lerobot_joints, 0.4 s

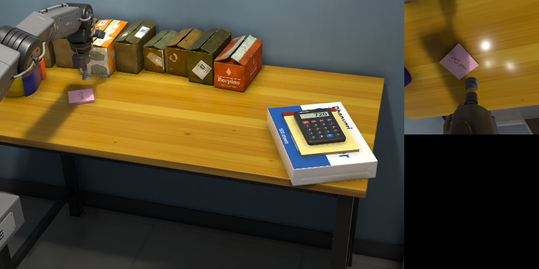R joints 9 67 21 40 -20 76 2, 722 -17 80, 0 0 -100, 5 -100 0, 40. Torso joints 392. Base. Camera -868 -901 1001, 80 27 -54, 30 -95 -3
{"j1.pos": 8.7, "j2.pos": 66.8, "j3.pos": 21.0, "j4.pos": 39.7, "j5.pos": -20.0, "j6.pos": 75.9, "j7.pos": 2.1, "grip.pos": 100, "t1.pos": 392.4, "forward.pos": 0.0, "left.pos": 0.0, "turn_left.pos": 0.0}

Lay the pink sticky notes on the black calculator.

{"j1.pos": 8.7, "j2.pos": 66.8, "j3.pos": 21.0, "j4.pos": 39.6, "j5.pos": -19.9, "j6.pos": 75.9, "j7.pos": 2.1, "grip.pos": 100, "t1.pos": 392.4, "forward.pos": 0.0, "left.pos": 33.7, "turn_left.pos": 0.0}
